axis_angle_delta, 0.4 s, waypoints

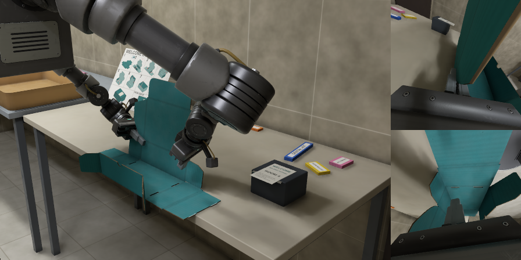R 428 -174 876, 15 56 -81, -97 -6 -23, 0. L 493 101 851, -4 -95 -31, -99 -1 15, 3. Base. Camera -260 -966 1353, 64 69 -34, 73 -68 0

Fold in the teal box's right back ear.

right position: 5.9 -5.0 -4.8; rotation: 0.90 -0.33 0.30 8.3; gripper: 0.0
left position: 0.0 0.0 -0.1; rotation: -0.58 -0.78 0.25 0.4; gripper: 0.0
base: 0.0 0.0 0.0
